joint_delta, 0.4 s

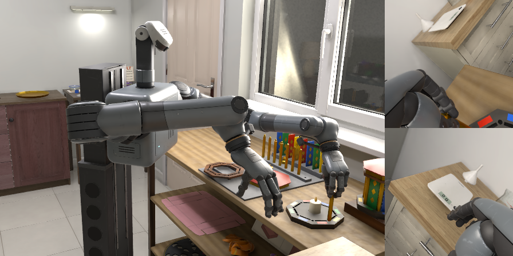R joints 47 103 -36 119 -107 77 -111, 500 -329 226, 0 0 -100, 85 -53 0, 96, tips 17 -13 122, 29 106 123, 6 107 125, -18 107 121. L joints 63 33 -47 73 79 -63 -25, 696 29 121, 6 -2 -100, -41 91 -4, 2, tips 17 -36 123, 24 -52 124, 6 -57 125, -13 -42 57. Torso joints 611. Base. Camera 601 -1248 665, -28 92 -27, 96 29 2

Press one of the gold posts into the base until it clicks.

R501494499496497503498500 L491491495487496512489498t503473488i499512495m500516491r500499500 B500500500
